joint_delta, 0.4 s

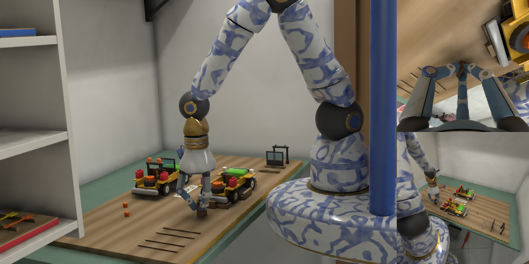R joints -52 21 -27 129 16 33 166, 368 160 47, 0 -1 -100, -90 -44 0, 1, tips 0 -15 146, 5 2 147, -6 2 146. Torso joints 486. Base. Camera -203 1212 471, 46 -86 -20, -89 -46 -6

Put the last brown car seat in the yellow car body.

R453427428489441580458506t500514492i479489484m520490485 B500500500
